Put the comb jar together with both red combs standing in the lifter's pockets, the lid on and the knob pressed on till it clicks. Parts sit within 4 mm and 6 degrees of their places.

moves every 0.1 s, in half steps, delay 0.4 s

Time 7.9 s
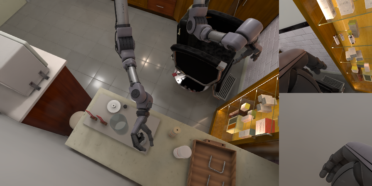C567 R509683262552512416416494447025t515526624i522566626m505566625r489540566l473537559e481668393 L640669369499599488404495472096t515512623i526395624m505394625r484394622l460398603e584666427

R464514508500466520500
R469516510504468519500
R475520513509470519500
R479522517511470520500
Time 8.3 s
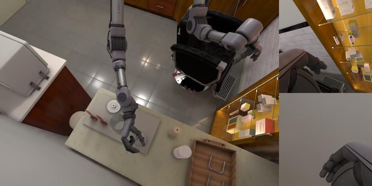C567 R501685262568514428431479430024t515527624i522566625m505566625r489540566l473537559e470666391 L640669369499599488404495472096t515512623i526395624m505394625r484394622l460398603e584666427

R482522516513470519500
R487524518515472520500
R494524519517474521500
R499526522520474520500
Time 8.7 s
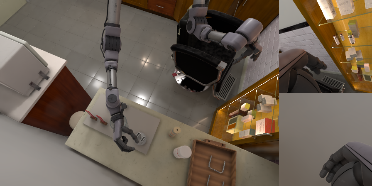C567 R495689265580526447453473416024t515527624i522566625m505566625r489540566l473537559e463663390 L640669369499599488404495472096t515512623i526395624m505394625r484394622l460398603e584666427

R504526521522474520500
R506526522521476522500
R512526523521478522500
R518524523521480522500
